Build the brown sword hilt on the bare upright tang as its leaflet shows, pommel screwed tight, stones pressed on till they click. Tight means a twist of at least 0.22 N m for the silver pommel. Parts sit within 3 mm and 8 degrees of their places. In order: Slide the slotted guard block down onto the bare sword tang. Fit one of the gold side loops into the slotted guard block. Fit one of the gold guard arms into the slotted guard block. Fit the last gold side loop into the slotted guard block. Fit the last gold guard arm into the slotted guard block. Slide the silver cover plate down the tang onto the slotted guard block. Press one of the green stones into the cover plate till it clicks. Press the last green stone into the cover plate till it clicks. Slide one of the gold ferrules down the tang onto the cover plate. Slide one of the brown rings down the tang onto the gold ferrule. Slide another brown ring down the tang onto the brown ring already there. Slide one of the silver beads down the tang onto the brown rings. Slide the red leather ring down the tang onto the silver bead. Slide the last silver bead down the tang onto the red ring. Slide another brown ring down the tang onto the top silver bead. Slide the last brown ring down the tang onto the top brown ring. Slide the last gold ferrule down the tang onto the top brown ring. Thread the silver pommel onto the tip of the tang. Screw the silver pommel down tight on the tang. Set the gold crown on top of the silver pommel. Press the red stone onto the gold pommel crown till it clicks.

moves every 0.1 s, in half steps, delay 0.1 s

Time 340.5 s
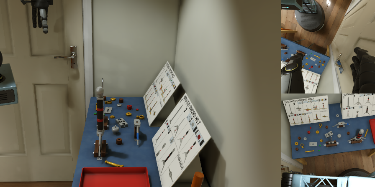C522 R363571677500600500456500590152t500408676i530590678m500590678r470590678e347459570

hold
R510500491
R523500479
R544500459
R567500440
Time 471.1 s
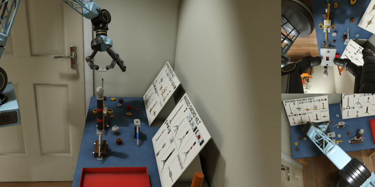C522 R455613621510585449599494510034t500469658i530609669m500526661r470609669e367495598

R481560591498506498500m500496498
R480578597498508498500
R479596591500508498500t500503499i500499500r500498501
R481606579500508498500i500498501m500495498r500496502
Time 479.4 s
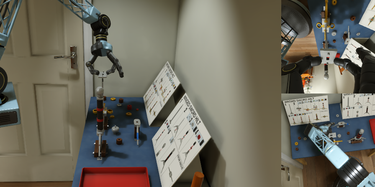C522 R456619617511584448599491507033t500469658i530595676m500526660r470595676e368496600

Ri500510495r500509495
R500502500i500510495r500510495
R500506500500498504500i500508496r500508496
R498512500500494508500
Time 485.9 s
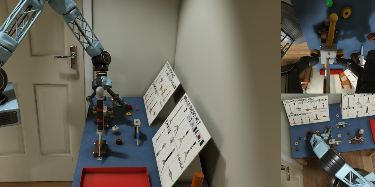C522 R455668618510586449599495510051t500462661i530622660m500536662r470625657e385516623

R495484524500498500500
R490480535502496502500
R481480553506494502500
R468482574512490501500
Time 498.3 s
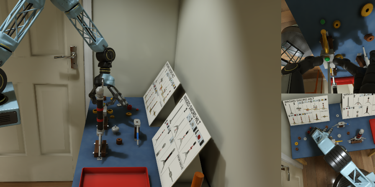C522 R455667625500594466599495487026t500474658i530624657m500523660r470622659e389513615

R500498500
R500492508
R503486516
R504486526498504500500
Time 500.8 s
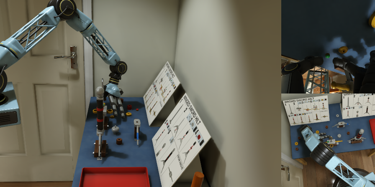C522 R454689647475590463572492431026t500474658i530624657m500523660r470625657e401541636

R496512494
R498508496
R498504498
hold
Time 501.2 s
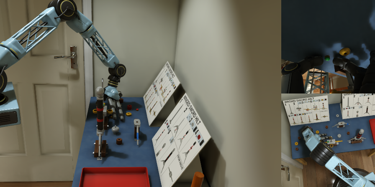C522 R453692646475590463572492431026t500474658i530624657m500523660r470625657e401542637

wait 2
Rt500502500m500498500
Rt500505500m500495500
hold
Rt500504500m500495500
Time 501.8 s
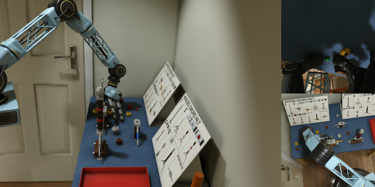C522 R453693646475590464572492431023t500476658i530624657m500522660r470625657e401542637

Rt500503500m500495500
Rt500503500m500495500
Rt500503500m500495500
Rt500504500m500495500
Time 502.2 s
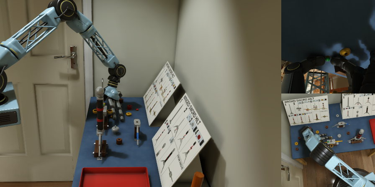C522 R452693646475590464572492431013t500480658i530624657m500516660r470625657e401542637

Rt500499500m500499500
Rt500501499i500498502m500497498r500497502
Rt500502498i500493506m500495497r500493506
Rr500493506
Rt500503499i500492506m500495498r500492506
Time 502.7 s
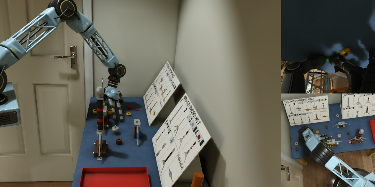C522 R453693646475590464572492431009t500481658i530621660m500513660r470621660e401542637

R502494502t500503499i500492506r500492506
R504488506i500492506r500492506
R507480510t500504498i500492506r500492505
R509470512i500492505m500495498r500492505
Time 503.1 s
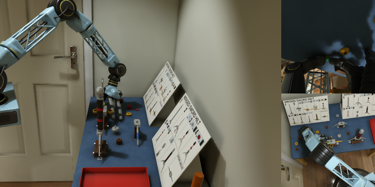C522 R453691646476590463572492431008t500481658i530615665m500513660r470613666e401542637

R513452519i500492505r500492505
R518438525i500492505r500492504
R517440523i500492504
R515448519
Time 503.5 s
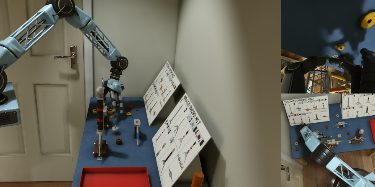C522 R456680651476590464572492431008t500481658i530604672m500513660r470602673e399538635

R513462511500508502500
R512468503500518502500t500503499i500502499m500496498r500502499
R519464485500532502500t500502499i500506497m500497499r500506497
R524450471500544500500i500507496r500508496
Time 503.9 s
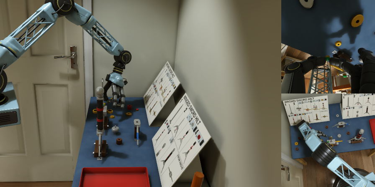C522 R459672653472590466566492425008t500481658i530601673m500513660r470600673e399536633

R529436454500554500500i500507496r500507496
R529426442500558502500t500503499m500496498
R528420432500558502500i500502499m500495498r500501500
R522420427500558502500t500504498i500498501r500498501
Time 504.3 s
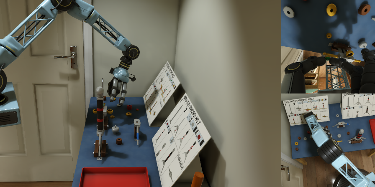C522 R464659643462590479533492406008t500481658i530608669m500513660r470608669e402530625

R514420427500556502500i500496503m500494497r500496503
R510418427500556502500i500494503r500494503
R502418428500558502500i500495503r500495503
R492422430500560502500i500496502r500496502
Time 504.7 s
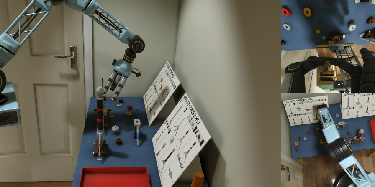C522 R467642628456590497492493401008t500481658i530604672m500513661r470604672e401518612

R482426433498562502500
R472430440498564502500
R463440450500566500500
R458452460500568500500
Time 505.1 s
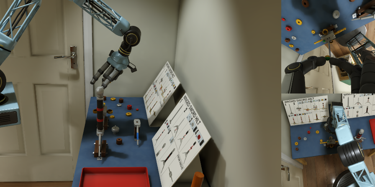C522 R462627615460590517448492415008t500481658i530601673m500513661r470601673e393505598

R462470474500562502500
R471486488500554502500
R484500497498540502500
R490510499498526500500
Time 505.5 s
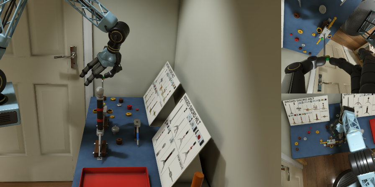C522 R456621611469590532419493442008t500481658i530601673m500513661r470601673e380495588

R498530498500512500500
R500550500500504500500m500495497
R502578502t500503499i500502499m500496498r500503499
R500600500i500505497r500505497
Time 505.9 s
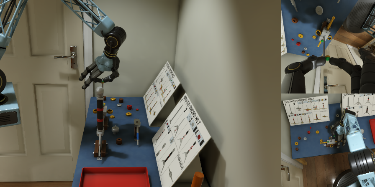C522 R455629611473590535412492453008t500481658i530601673m500513661r470601673e380495588

R500608498i500507496r500506496
R500604498r500505497
R500594498e550544535
R500582500t500503498i500501500m500495497r500501500e544540531
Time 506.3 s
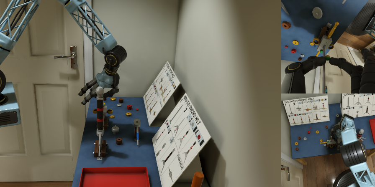C522 R454651611473590535413492452008t500481659i530608669m500513661r470608669e392504595

R500560500i500498501r500498501
R500540500t500504498i500496503m500494497r500495503
R498520500i500495503r500495503
Rt500503498m500496498r500497502
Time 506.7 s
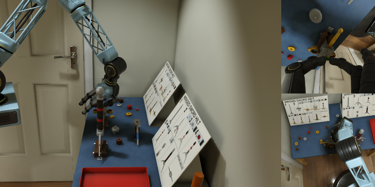C522 R455662611473590535413492452008t500481658i530606670m500513660r470606670e400511600

Ri500501499r500501499
Ri500504498r500504497
Ri500505497r500505497
R500504498500500498500r500505497
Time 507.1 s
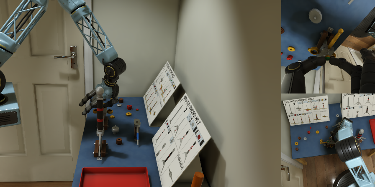C522 R454663611473590535412492452008t500481658i530605671m500513661r470605671e400511600

R500508496500500496500
R500510498i500502499
R500510498500500498500
R500508500
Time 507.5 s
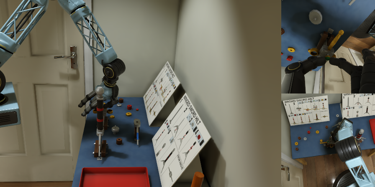C522 R454665611475590534412494452008t500481658i530610669m500513661r470609668e400511600

R500506500
R500504500i500501499
R500504500
R500504500
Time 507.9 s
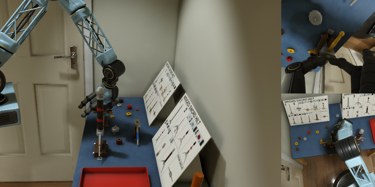C522 R454666610475591534412494452008t500481658i530610668m500513661r470610668e401512601

R500504500
R500504500
hold
hold
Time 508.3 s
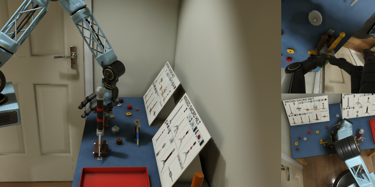C522 R455667610475591534412494452008t500482658i530611667m500513661r470610668e402512601

R500504500i500499501
R500506500t500504498i500496502m500494497r500497502
R500508500i500494504m500493497r500494504
R500510500t500505498i500493504m500492496r500492505
R500512500i500492505m500490495r500492505
R500514500t500506497m500489495r500493503
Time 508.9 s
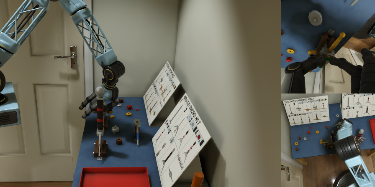C522 R455667611475591535412494452008t500482658i530606671m500513660r470605671e402513601

R500516500t500507497i500494503m500488494r500495502
R500516500m500487494r500496502
R500518500r500497502
Rt500507497i500497501
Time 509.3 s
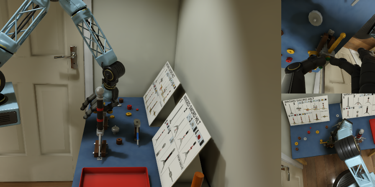C522 R455668611475591535412494452009t500482657i530599675m500514659r470598675e402513601

R498518500i500497501
hold
R498514500
R500510500
R500506500
R500500500
